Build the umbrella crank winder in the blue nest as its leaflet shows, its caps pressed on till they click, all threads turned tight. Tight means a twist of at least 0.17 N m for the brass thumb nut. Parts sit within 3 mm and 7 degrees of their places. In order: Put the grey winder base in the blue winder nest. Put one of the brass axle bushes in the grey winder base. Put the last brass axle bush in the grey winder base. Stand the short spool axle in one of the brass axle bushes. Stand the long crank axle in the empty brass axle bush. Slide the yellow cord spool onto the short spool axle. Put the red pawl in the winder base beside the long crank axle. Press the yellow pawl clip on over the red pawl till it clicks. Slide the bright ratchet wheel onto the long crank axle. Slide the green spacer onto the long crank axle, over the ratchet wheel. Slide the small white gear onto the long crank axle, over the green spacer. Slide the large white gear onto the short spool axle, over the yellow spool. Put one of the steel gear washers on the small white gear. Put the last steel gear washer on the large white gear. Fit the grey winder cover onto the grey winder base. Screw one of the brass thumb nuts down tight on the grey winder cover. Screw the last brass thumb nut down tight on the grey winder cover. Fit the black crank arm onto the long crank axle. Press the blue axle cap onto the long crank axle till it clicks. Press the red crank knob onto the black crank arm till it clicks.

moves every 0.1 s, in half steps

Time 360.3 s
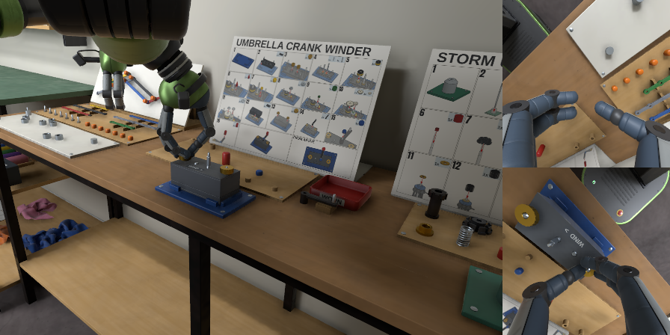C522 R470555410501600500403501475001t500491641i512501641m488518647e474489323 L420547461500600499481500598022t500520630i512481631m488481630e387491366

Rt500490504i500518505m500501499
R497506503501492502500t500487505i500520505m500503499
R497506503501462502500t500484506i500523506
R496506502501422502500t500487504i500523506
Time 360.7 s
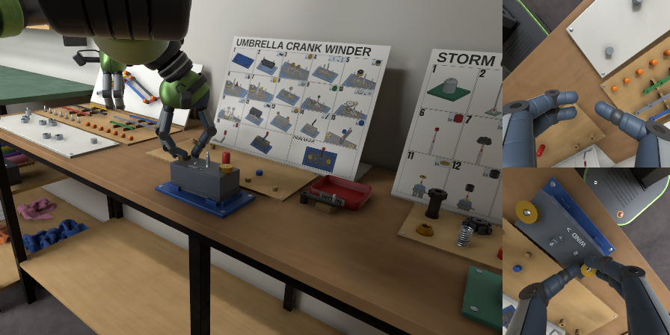C522 R470555411500600500405500468017t500480645i512507641m488521646e474489322 L420548461500600499481501598022t500520630i512481631m488481630e387491366

R496506502501392502500t500497501i500525507m500501500
R497502499500382500500t500501499i500511502m500500501
R498500496502408499500t500503499i500497499
R501500497502448499500t500505498m500498499
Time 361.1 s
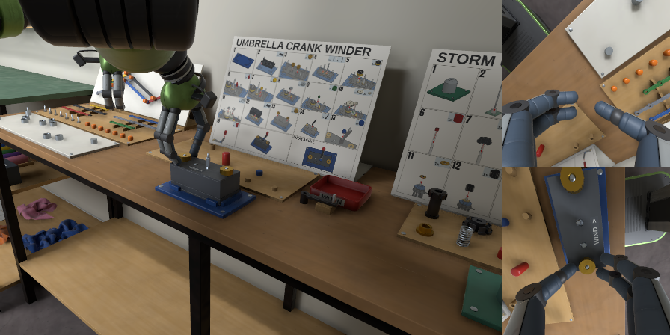C522 R469556411500600499442499419031t500477645i512528647m488521647e477491313 L420548461500600499481501598022t500520630i512481631m488481630e387491366

Rt500511496i500488497m500492497
Rt500517493i500485495m500487495
Rt500497501i500499500m500502501
Rt500495502m500502501
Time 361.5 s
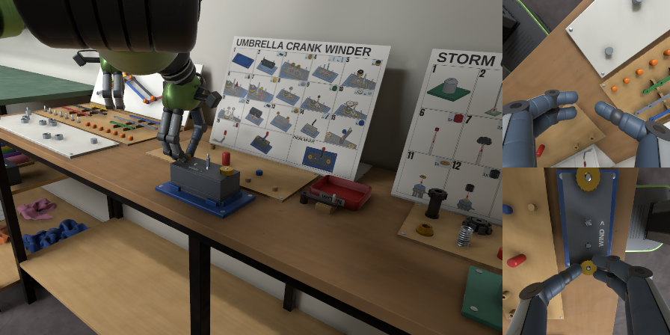C522 R469556411500600500449500414015t500485643i512517644m488517645e477491312 L420548461500600499481501598022t500520630i512481631m488481630e387491366

Rt500496502i500504502m500501501
R500500496t500496502m500502501
R500500496
hold
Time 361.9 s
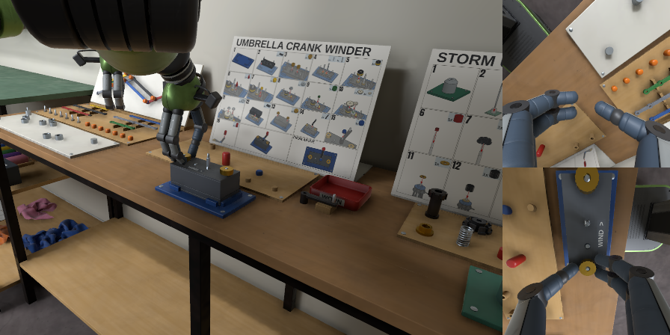C522 R469556411500600500449500414024t500479645i512521646m488520647e477491312 L420548461500600499481501598022t500520630i512481631m488481630e387491366

Rt500499500
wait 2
Rt500505500i500495500m500495500
hold
R501500497500502500500m500495500
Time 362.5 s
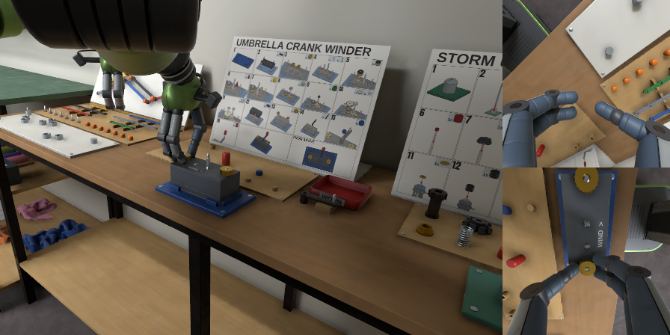C522 R469556411500600500449500414018t500482646i512517646m488517647e477491312 L420548461500600499481501598022t500520630i512481631m488481630e387491366

Rt500501500i500499500m500499500
R501500497500504500500t500510496i500493498m500491497
R499500498500506500500t500520490i500485494m500483493
R499500498500522500500t500523489i500484493m500481492
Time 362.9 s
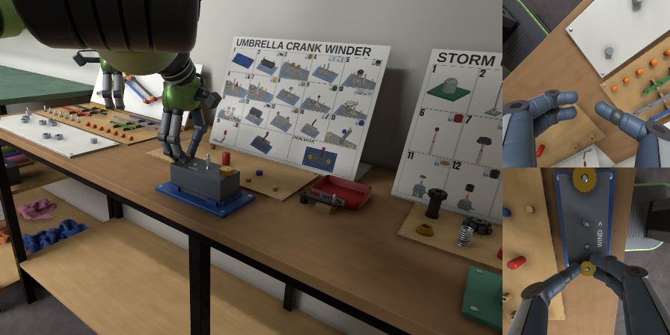C522 R469556411500600500446500416013t500485644i512514645m488516646e477491312 L420548461500600499481501598022t500520630i512481631m488481630e387491366

R499498498502538499500t500520490i500487494
R499498498502534499500t500521490i500485494m500481492
Rt500521490m500480492
Rt500522489i500484493
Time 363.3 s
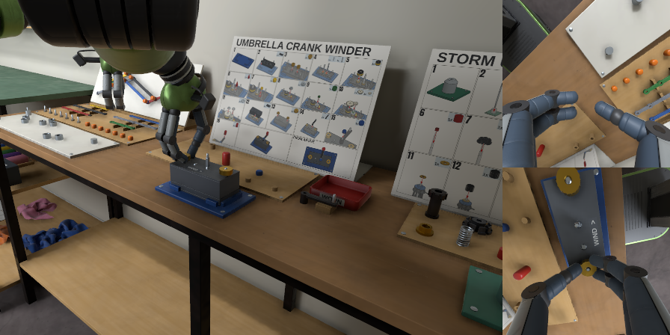C522 R469556411500600500433500426011t500486644i512513645m488515646e477491314 L420548461500600499481501598022t500520630i512481631m488481630e387491366

hold
Rt500521490i500485494
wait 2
R499498498500502500500
hold
R500498500
hold
Rt500520491i500486494m500481492
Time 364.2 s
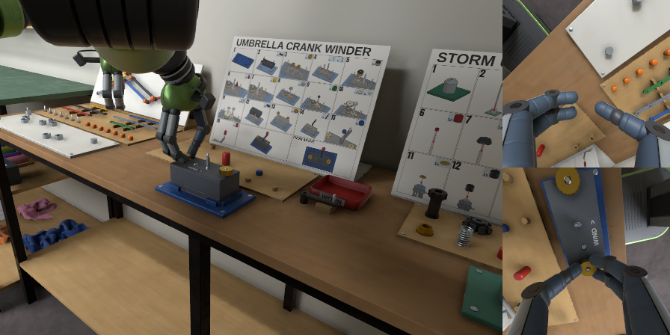C522 R469556411500600500433500426011t500486644i512513645m488515646e476491314 L420548461500600499481501598022t500520630i512481631m488481630e387491366

hold
hold
R499498498500530500500
R499498498500554500500
R499498498502550499500
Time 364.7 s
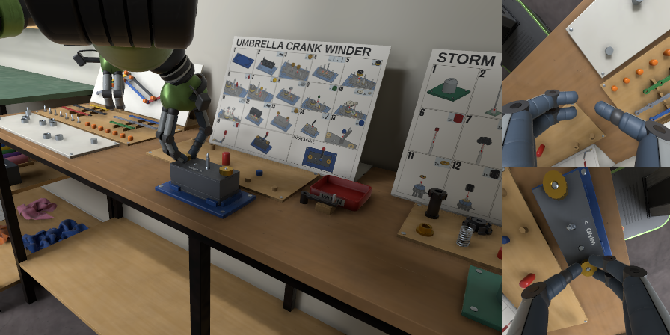C522 R470556411500600500420500439011t500485644i512512645m488515646e476490316 L420548461500600499481501598022t500520630i512481631m488481630e387491366

R497498499502530499500t500519491i500488494m500482492
Ri500489495
R497498499t500519492
Rm500480492
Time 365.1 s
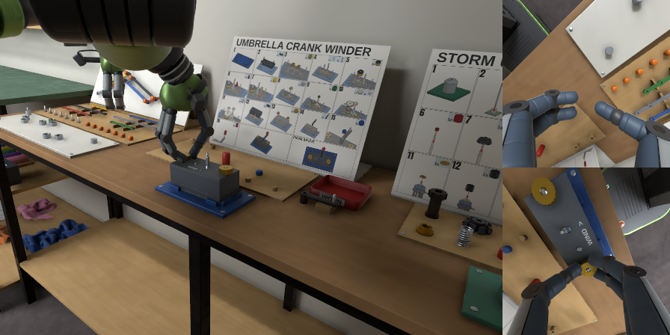C522 R470556411500600501416500446012t500485644i512511645m488516646e475490318 L420548461500600499481501598022t500520630i512481631m488481630e387491366

R497498499500506500500
R497498499500530500500
R497498499500552500500
R497498499500548500500i500492497
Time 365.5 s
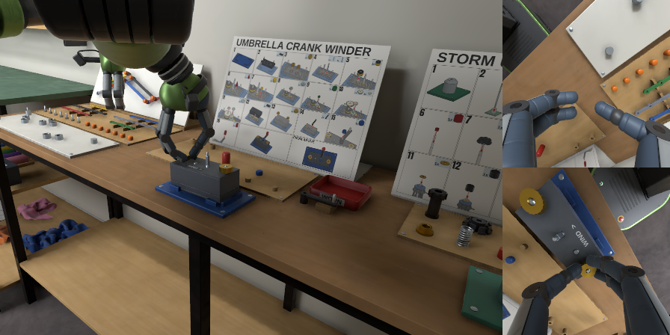C522 R469556411500600501407500462010t500486644i512508644m488517647e475490320 L420548461500600499481501598022t500520630i512481631m488481630e387491366

Rt500515494i500497499m500483494
Rt500514494i500499500m500484494
R498500501499504498500t500513495i500501500
Rm500484494
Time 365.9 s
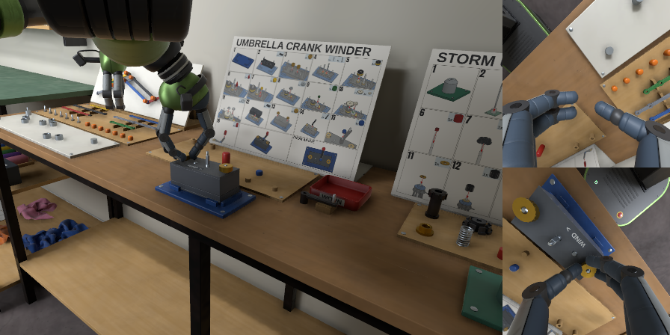C522 R469556411500600500405500469010t500486644i512508644m488517647e474489322 L420548461500600499481501598022t500520630i512481631m488481630e387491366

Rt500511495i500501500m500485494
Rt500512495
Rt500509497m500488496
Rt500503499m500496499
Rt500499500m500501500
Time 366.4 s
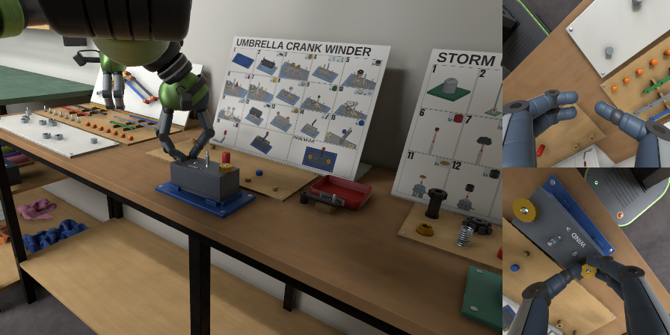C522 R470556411501600500405500469011t500485644i512509644m488518647e474489322 L420548461500600499481501598022t500520630i512481631m488481630e387491366

Rt500498500i500502500m500502500
Rt500497500i500504500m500503500
Rt500497500i500505500m500503500
Rt500497500m500502500
R500498500501500502500i500504501
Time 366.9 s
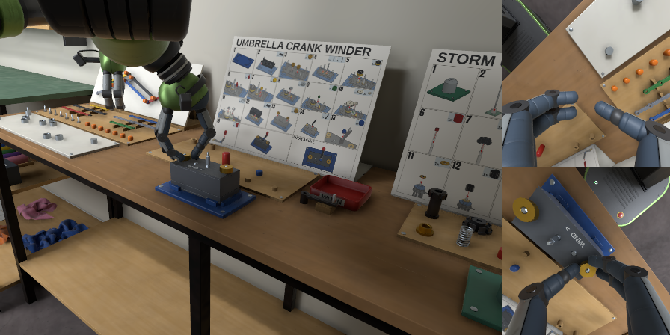C522 R469556411501600500405501470019t500481644i512512644m488522647e474489323 L420548461500600499481501598022t500520630i512481631m488481630e387491366

R500498500i500503501
hold
Rt500501500
Ri500499500
R501496497i500499499
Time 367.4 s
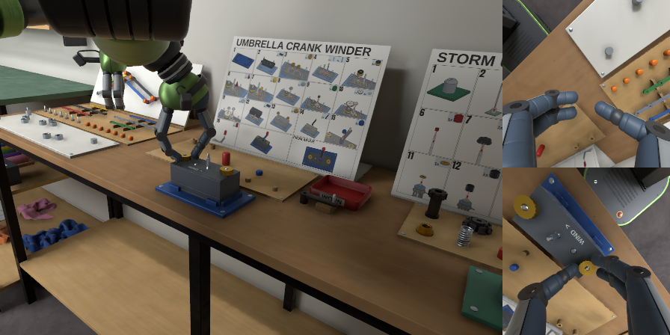C522 R469556411500600500405500470021t500481644i512516645m488522647e474489323 L420548461500600499481501598022t500520630i512481631m488481630e387491366

R501484497i500498499
R501468497
R509446496
R525436493500498500500t500499500i500503501m500499500
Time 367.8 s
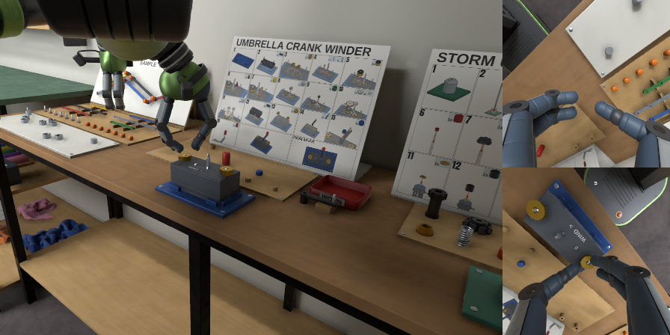C522 R470550411500600500405500470020t500481644i512514644m488522647e474490322 L420548461500600499481501598022t500520630i512481631m488481630e387491366

R560448487500496500500t500498501i500505502
R594472480t500497501i500505502
R619490473499496498500i500504502
R628498474499496498500
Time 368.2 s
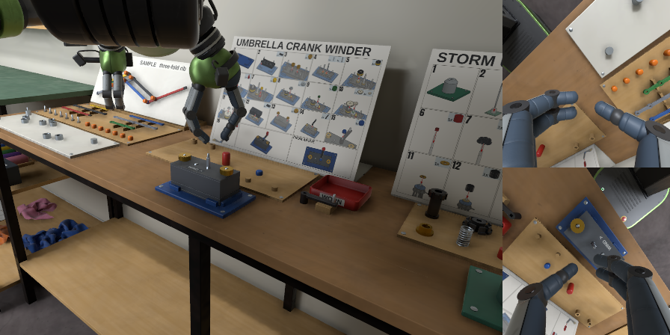C522 R486545408500600500406500467024t500479645i512519646m488521647e477490317 L420548461500600499481501598022t500520630i512481631m488481630e387491366

R630500473499496498500
R628500474502496499500i500501500
R628498472502496499500
R628500472501496497500
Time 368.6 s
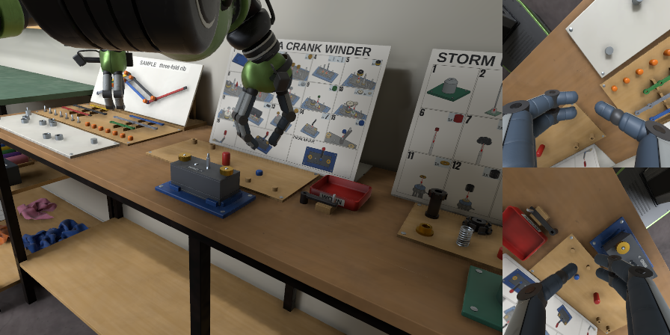C522 R509545404499600500406499465025t500478645i512520647m488521647e479491312 L420548461500600499481501598022t500520630i512481631m488481630e387491366

R622512474501496497500
R610530477499496498500
R580556482499496498500
R547574488501496497500
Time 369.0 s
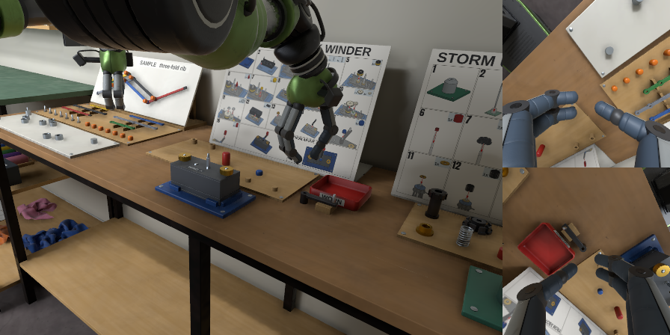C522 R527551400499600499407499463025t500478645i512520647m488521647e481491313 L420548461500600499481501598022t500520630i512481631m488481630e387491366

R519572494
R505556498502498499500
R499532498
R499514498
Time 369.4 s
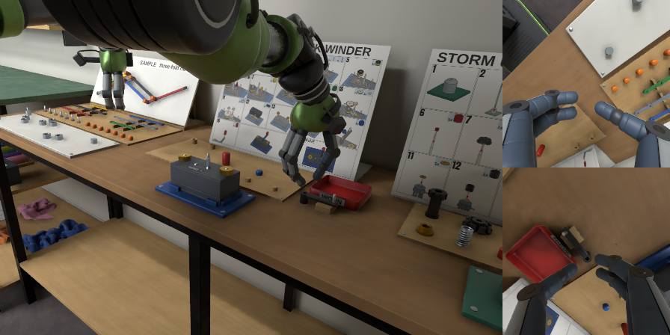C522 R528561400500600500408500462025t500478645i512520647m488521647e481491313 L420548461500600499481501598022t500520630i512481631m488481630e387491366

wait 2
R499500498
Rt500504500i500496500m500495500
R499502498t500505500i500495500m500494500
R499506498t500502500i500498500m500498500
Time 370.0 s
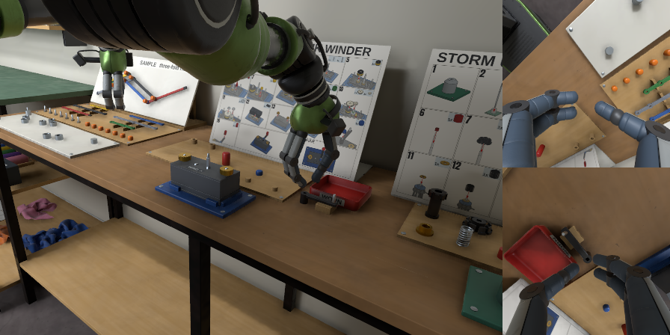C522 R528561400500600500408500462018t500482645i512517647m488517647e481491313 L420548461500600499481501598022t500520630i512481631m488481630e387491366

R499508498t500507498i500494498m500494498
R499508498t500501500i500499500m500499500
R497506499t500507497i500494498m500493498
R497508499500502500500t500512495i500491497m500490496
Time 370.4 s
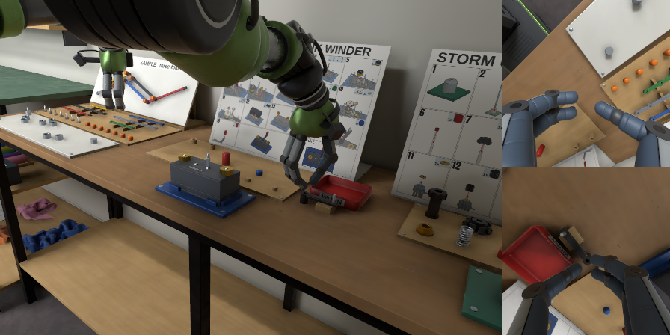C522 R528563400500600500408500462009t500487644i512513645m488513646e482491314 L420548461500600499481501598022t500520630i512481631m488481630e387491366

R498508496t500498501i500501501m500501500
R498510496
R498514496
R499520498
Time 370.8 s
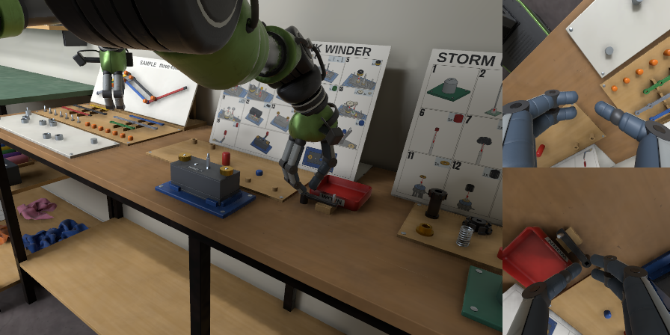C522 R528565399500600500407500462013t500484645i512515647m488514646e482491314 L420548461500600499481501598022t500520630i512481631m488481630e387491366

R499522498
R499524498
R499516498
hold
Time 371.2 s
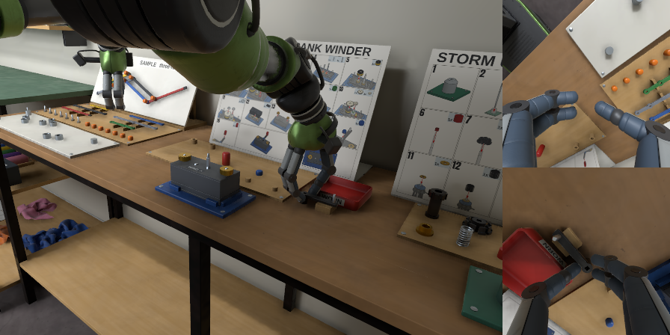C522 R528569399500600500407500462014t500483645i512515647m488515646e482491315 L420548461500600499481501598022t500520630i512481631m488481630e387491366

R499502498
hold
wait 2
Rt500504500i500495500m500497501
Rt500505500m500496501
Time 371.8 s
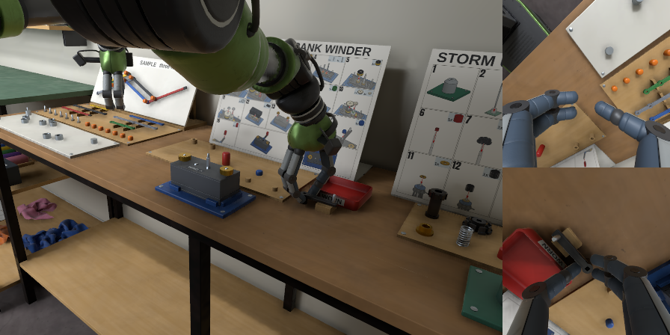C522 R528569399500600500407500462012t500485645i512514647m488514647e482491315 L420548461500600499481501598022t500520630i512481631m488481630e387491366

Ri500494500
Rt500499500i500499500m500494500
Rt500502499i500498499m500498499
Rt500505498i500496498m500496498
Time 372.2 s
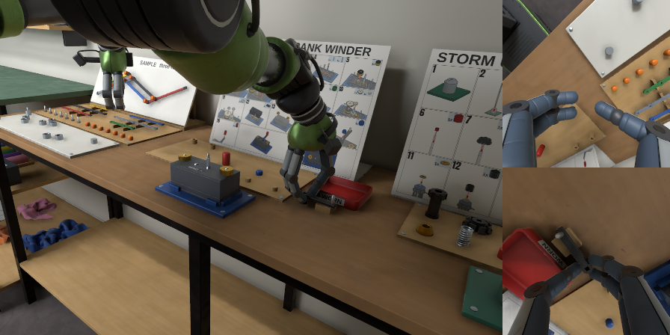C522 R528569399500600500407500462008t500486646i512511647m488511647e482491315 L420548461500600499481501598022t500520630i512481631m488481630e387491366

Rt500510496i500494497m500496497
Rt500507497i500495498m500496498
R499496498t500506498
R496488500
